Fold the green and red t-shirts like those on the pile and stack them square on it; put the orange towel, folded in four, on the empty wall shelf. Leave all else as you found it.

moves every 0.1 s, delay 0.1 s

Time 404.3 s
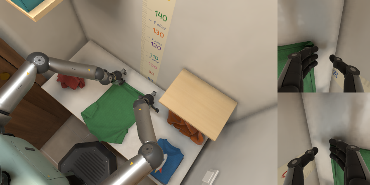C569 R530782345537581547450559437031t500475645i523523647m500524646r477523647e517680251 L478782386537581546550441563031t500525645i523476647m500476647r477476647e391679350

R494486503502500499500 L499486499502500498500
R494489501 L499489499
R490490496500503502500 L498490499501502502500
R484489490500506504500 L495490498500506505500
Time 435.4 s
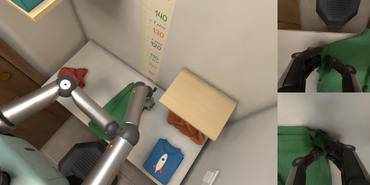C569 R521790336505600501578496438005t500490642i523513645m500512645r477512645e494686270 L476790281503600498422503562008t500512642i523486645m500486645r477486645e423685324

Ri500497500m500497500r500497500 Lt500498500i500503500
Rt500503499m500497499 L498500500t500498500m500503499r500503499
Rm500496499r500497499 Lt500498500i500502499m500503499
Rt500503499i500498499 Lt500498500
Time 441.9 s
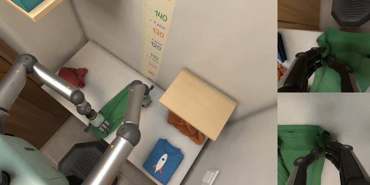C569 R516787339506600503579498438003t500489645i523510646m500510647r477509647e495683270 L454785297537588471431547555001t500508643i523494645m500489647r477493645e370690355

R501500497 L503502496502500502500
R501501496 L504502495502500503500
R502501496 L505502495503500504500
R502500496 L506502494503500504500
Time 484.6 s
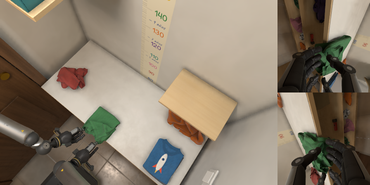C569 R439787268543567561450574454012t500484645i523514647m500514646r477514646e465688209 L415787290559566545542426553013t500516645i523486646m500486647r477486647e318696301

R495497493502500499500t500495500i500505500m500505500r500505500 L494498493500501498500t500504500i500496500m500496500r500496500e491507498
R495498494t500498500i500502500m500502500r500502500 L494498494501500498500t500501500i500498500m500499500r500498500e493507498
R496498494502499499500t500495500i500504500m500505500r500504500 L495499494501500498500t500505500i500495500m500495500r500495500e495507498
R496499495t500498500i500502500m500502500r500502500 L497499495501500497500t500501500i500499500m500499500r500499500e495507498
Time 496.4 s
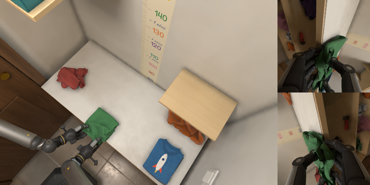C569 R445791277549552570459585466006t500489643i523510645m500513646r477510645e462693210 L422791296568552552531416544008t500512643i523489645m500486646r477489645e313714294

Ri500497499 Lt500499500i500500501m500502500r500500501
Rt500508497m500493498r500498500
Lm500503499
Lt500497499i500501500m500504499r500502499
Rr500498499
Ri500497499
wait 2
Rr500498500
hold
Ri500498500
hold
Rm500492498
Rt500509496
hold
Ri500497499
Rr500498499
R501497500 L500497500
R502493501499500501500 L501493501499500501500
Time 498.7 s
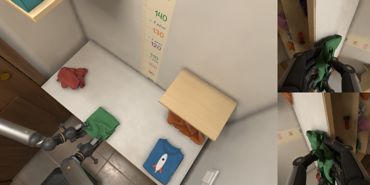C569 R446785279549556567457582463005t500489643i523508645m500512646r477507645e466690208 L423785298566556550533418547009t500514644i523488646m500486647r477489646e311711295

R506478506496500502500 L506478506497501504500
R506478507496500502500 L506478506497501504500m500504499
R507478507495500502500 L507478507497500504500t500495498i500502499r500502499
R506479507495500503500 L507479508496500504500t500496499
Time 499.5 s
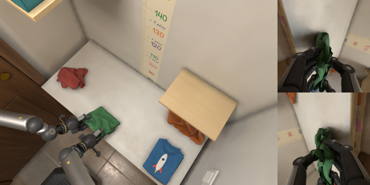C569 R452767287543569558451572451005t500489643i523508645m500513646r477507645e471678204 L429767306559568543542428555009t500513644i523489646m500486647r477489646e312701299

R508480508494500503500 L508480508496500505500
R509479508495500503500 L508480508496500505500i500502500
R508479508495500503500 L508480508496500505500
R508478508495500503500 L508478508496500504500m500505499
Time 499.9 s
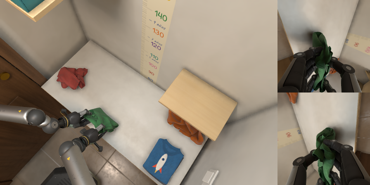C569 R456758291540576552447565445005t500489643i523508645m500513647r477507645e472672203 L433758310554575538547435560009t500513644i523489646m500486647r477489646e319697301

R506479507495500503500 L508479507496500504500t500495498
R507478507495500503500 L507478507496500505500r500503499
R506478506494499503500 L506478506496500505500
R507477506494499503500 L507477506496500504500m500505498
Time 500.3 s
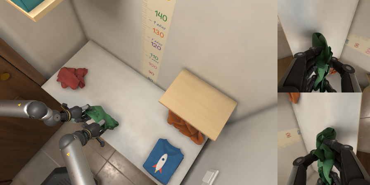C569 R459749294536581545444558440005t500490643i523508645m500513647r477507645e472666204 L436749314549580533551442564009t500513644i523490646m500487647r477490646e326690302

R506477506495500503500 L507477506496500504500
R506478506495500502500 L506477506496500504500
R505480505495500502500 L505480505496500504500e518481498
R504484503496500502500 L504484503497500503500e515482498
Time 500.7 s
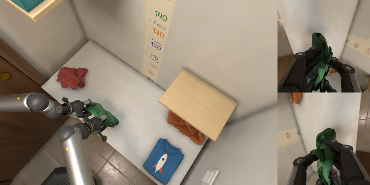C569 R462740297532586539443550435005t500490643i523508645m500513647r477507645e469661205 L439740317544585528554450567008t500513644i523490646m500487647r477490646e333684301

R502489501497500501500e493493505 L502489501498500502500e509488499
Re495495504
L500497500
hold
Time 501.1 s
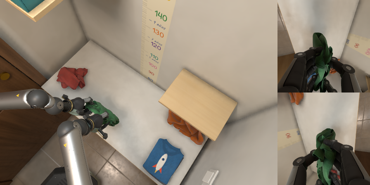C569 R463736298531588535442547434005t500490643i523508645m500513647r477507645e467657206 L440736318542587525556453569008t500513644i523490646m500487647r477490646e336678301

R500499499
hold
hold
hold
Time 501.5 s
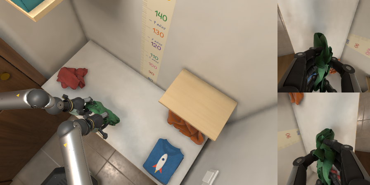C569 R463736298531588535442547434005t500490643i523508645m500513647r477507645e467657207 L440736318542587525556453569008t500513644i523490646m500487647r477490646e336678301

hold
hold
hold
hold
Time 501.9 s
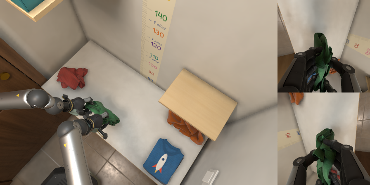C569 R463736298531588535442547434005t500490643i523508645m500513647r477507645e467657207 L440736318542587525556453569008t500513644i523490646m500487647r477490646e336678301

hold
hold
hold
hold
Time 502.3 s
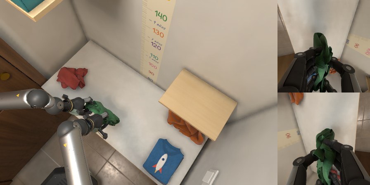C569 R463736298531588535442547434005t500490643i523508645m500513647r477507645e467657207 L440736318542587525556453569008t500513644i523490646m500487647r477490646e336678301

hold
R502499494499499500500 L501499493499498500500
R505499489498497499500 L503498486498497500500e507494499
R509498484496495499500 L506498478496496499500e509490498
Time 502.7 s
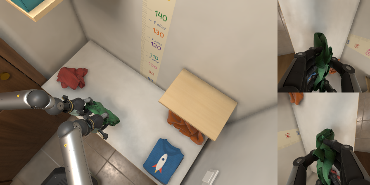C569 R463736297531589535443546432005t500490643i523508645m500513647r477507645e467657206 L440736316542587525554454570008t500513644i523490646m500487647r477490646e337678301

R511498480495494499500 L508498473495495499500e512490498
R511498479494494498500e507491490 L508498472494494499500e513489496
R511499478494493498500e505486490 L508499472494494499500e514488496
R511498479494494498500e506488489 L507499472494494499500e514488494
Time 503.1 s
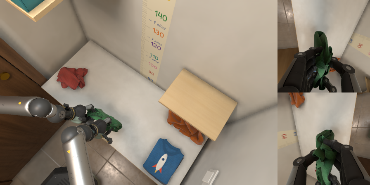C569 R468736289530590530450542424005t500490643i523508645m500513647r477507645e471655201 L444736305542588522547459578008t500513644i523490646m500487647r477490646e341673300

R511499480494494499500t500508497 L507499473494494499500e515493495
R511499480494494499500 L508498472494494499500e513494495
R511499479494493498500e505491490 L507499472495494499500e513492493
R510498479494493498500m500491497e502487490 L507498473495494499500e514494494
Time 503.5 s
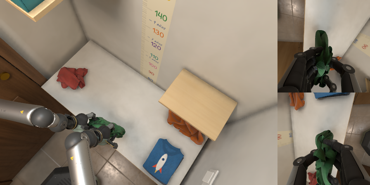C569 R473736280529592525459536416005t500490643i523508645m500513647r477507645e474651196 L447736294541589518539465585008t500513644i523490646m500487647r477490646e346669298

R510498479494494498500e503490490 L507498472494494499500e514499494
R511497479494494498500t500508497r500498500e505494490 L508497472494494499500e514496493
R510499480494494499500e505496490 L507499473495494499500e514492493
R511499480494494499500i500497499e502492491 L507499473495494499500e513495493
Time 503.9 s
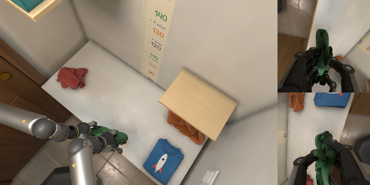C569 R478735271529594520468529410005t500490643i523508645m500513647r477507645e476646191 L451735282541590515530472591008t500513644i523490646m500487647r477490646e352666295

R510498479494494498500r500498499e500488491 L507499473494494499500e514501493
R510498479494494498500t500509496m500490497e501490491 L507498473494494499500
R510499480494494498500i500497499e503494491 L507498473494494498500
R511499480494493498500 L507498473494494498500e513496492
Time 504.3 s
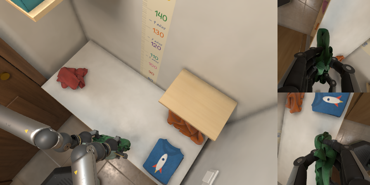C569 R483735262530594514477521405005t500491643i523508645m500514647r477506645e477641186 L455735270541590511521479596008t500513644i523490646m500487647r477490646e358665292

R510498480494493498500 L506499474495494499500e513491491
R508499483496495499500 L505498478496496499500e512496492
R505499488497497499500 L503499485497497499500e508500495
L500499493498498500500
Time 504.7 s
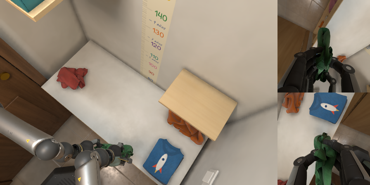C569 R487735254530595510487515402005t500491643i523507645m500514648r477506644e479640181 L458735260542590508513485598008t500513644i523490646m500487647r477490646e363663289

L498499498
R499499500
hold
R499499499
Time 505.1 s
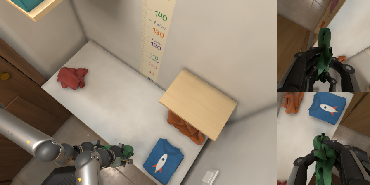C569 R488735254531595509487514402005t500491643i523507645m500513648r477506644e480639181 L458735259542591508512487598008t500513644i523490646m500487647r477490646e364663288

hold
R498499500
L497499500
R498499500
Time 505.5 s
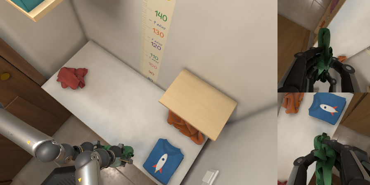C569 R487735254531595509487514402005t500491643i523507645m500513648r477506644e480639181 L458735259542591508512486598008t500513644i523490646m500487647r477490646e364663288

hold
hold
hold
hold
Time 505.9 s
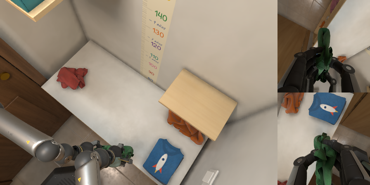C569 R487735254531595509487514402005t500491643i523507645m500513648r477506644e480639181 L458735259542591508512486598008t500513644i523490646m500487647r477490646e364663288

B503502496
B510506485
B519511470
B529516456
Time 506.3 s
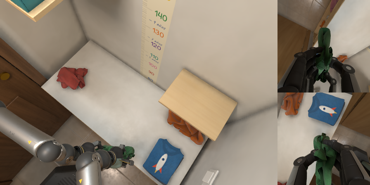C569 R490734252531595509484514402005t500491643i523507645m500513648r477506644e480639180 L461735258542590507515486598008t500513644i523490646m500487647r477490646e367663290

B537520445
B542522438
R499499500r500498499 B546524431
B548525428
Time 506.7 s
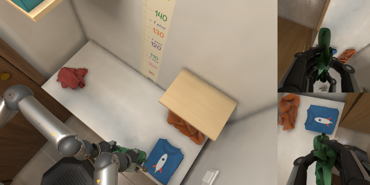C569 R507735246532595503467514406005t500491643i523507645m500514648r477506644e484640177 L479735257542591499531487594008t500513644i523490646m500487647r477490646e390663303

B548524428
Rr500498500 B544522433
B540520440
B533518450
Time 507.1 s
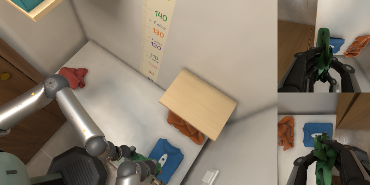C569 R526735234532595496448514415005t500491643i523507645m500514648r477506645e489639171 L501735250541591490551487585008t500513644i523490646m500487647r477490646e424663314

Ri500497499 B525514462
B515509476
hold
Rr500497499
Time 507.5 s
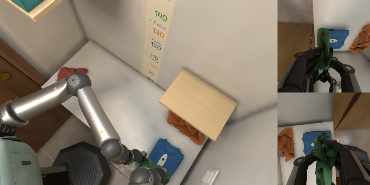C569 R534735227531595493440514421005t500491643i523507645m500514648r477506645e491639166 L511735245540591486559487580008t500513644i523490646m500487647r477490646e444663317

hold
hold
hold
hold
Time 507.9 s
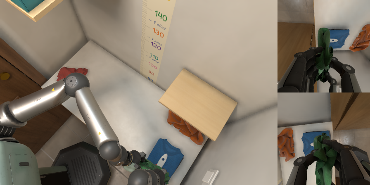C569 R533735226531595493440514421005t500491643i523507645m500514648r477506645e490639166 L510735245540590486559486580008t500513644i523490646m500487647r477490646e444663317

L499499501
hold
hold
R498499500 L498499500
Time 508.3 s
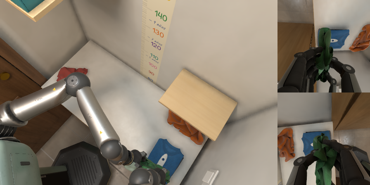C569 R533735226531595493440514421005t500491643i523507645m500514648r477506645e491639167 L510735245540591486559487580008t500513644i523490646m500487647r477490646e444663317

hold
hold
hold
hold
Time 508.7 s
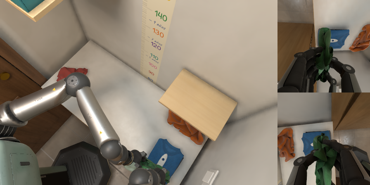C569 R533735226531595493440514421005t500491643i523507645m500514648r477506645e491639167 L510735245540591486559486580008t500513644i523490646m500487647r477490646e444663317

hold
hold
hold
hold
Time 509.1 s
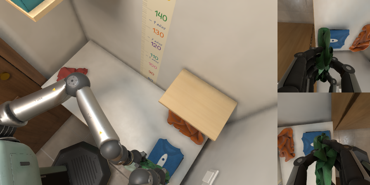C569 R533735226531595493440514421005t500491643i523507645m500514648r477506645e491639167 L510735245540591486559486580008t500513644i523490646m500487647r477490646e444663317

hold
hold
hold
R501499495500500501500 L501499496500500501500
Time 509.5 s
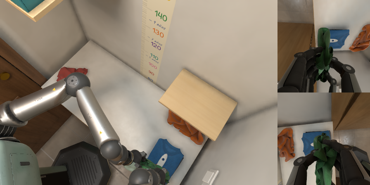C569 R533735226531595493440514421005t500491643i523507645m500514648r477506645e491639167 L510735245540591486559486580008t500513644i523490646m500487647r477490646e444663317

R503500490499500502500 L504500492499501502500
R506502487499501504500 L506502488499501504500
R506505486498501505500 L507504487499501505500
R504507490498501504500 L505507491498502504500
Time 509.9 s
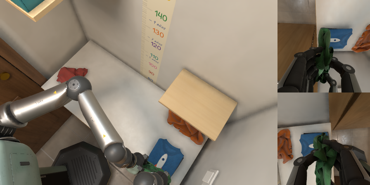C569 R535736222527596492439510421005t500491643i523507645m500514648r477506645e491640165 L513736241536592484560490579008t500513644i523490646m500487647r477490646e446663313

R501509496497501504500 L502509498497502504500
R500513502497501503500m500489496 L500513503497501503500
R500517504496500503500 L500516504496500503500
R501515504496500502500 L501514504497500502500
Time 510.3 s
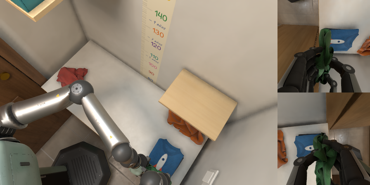C569 R537741220521597487438503422005t500491643i523507645m500514648r477506645e492643167 L514742240530593480562497578008t500513644i523490646m500487647r477490646e447666311

R502512504497501502500 L502511504497501502500
R504508505498501502500 L503508505497501502500
R505506508498500501500 L505506508498501501500
R506505510498500501500 L506506510498501501500
